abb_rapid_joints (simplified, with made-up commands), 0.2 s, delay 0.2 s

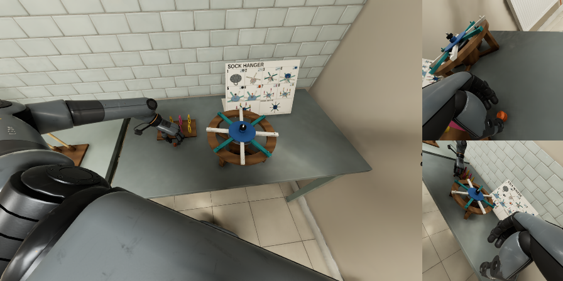R joints 57 129 -56 116 149 -60 -56, 421 -419 1152, 1 0 -100, 62 79 0, 38, tips 17 20 124, 26 74 124, 6 74 124, -13 40 67. L joints 27 86 -54 101 124 -46 -77, 456 355 836, 0 -1 -100, -26 96 -1, 27, tips 17 -25 123, 26 -69 124, 6 -69 124, -13 -40 67. Torso joints 701. Base. Camera 118 25 1445, 55 20 -81, 35 -94 0
T_ROB_R: MoveAbsJ [56.5,129.3,-56.3,116.0,148.7,-60.4,-55.5], v10, fine, tool0;
T_ROB_R: g_MoveTo 37.9;
T_ROB_R: Set_thumb [17.0,19.6,123.7];
T_ROB_R: Set_index [26.0,73.7,124.3];
T_ROB_R: Set_middle [5.6,74.4,124.2];
T_ROB_R: Set_ring [-13.1,40.2,67.1];
T_ROB_L: MoveAbsJ [27.1,86.1,-53.6,101.2,123.7,-46.0,-76.7], v10, fine, tool0;
T_ROB_L: g_MoveTo 26.9;
T_ROB_L: Set_thumb [17.1,-25.4,123.1];
T_ROB_L: Set_index [25.5,-69.0,124.3];
T_ROB_L: Set_middle [5.6,-68.7,124.3];
T_ROB_L: Set_ring [-13.1,-40.4,66.8];
Set_torso [700.7];
Set_base [0.0,0.0,0.0];

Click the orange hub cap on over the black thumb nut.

T_ROB_R: g_MoveTo 38.0;
T_ROB_R: Set_thumb [16.9,19.0,123.9];
T_ROB_R: Set_index [26.3,74.0,124.2];
T_ROB_R: Set_middle [5.6,74.6,124.3];
T_ROB_R: Set_ring [-13.1,40.2,67.5];
T_ROB_L: MoveAbsJ [26.0,83.6,-54.1,99.3,122.5,-45.0,-78.0], v50, fine, tool0;
T_ROB_L: g_MoveTo 27.0;
T_ROB_L: Set_thumb [17.0,-25.6,123.5];
T_ROB_L: Set_index [25.5,-69.4,124.8];
T_ROB_L: Set_middle [5.6,-68.9,124.3];
T_ROB_L: Set_ring [-13.2,-40.6,67.2];
